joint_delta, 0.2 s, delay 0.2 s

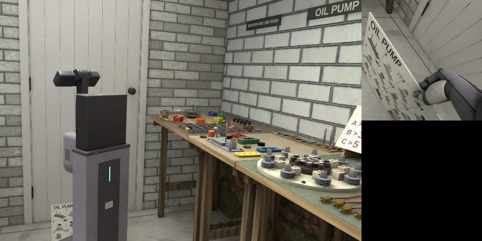R joints 81 55 36 99 -153 -33 118, 378 -264 300, -25 16 -95, 87 -39 -29, 0, tips 13 33 104, 17 44 106, 4 43 104, -11 40 102. Torso joints 429. Base. Camera -1256 923 1203, 59 -79 -16, -79 -61 6

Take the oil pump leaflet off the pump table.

R488496505490492503507500t500527487i499479489m500495497r501497498
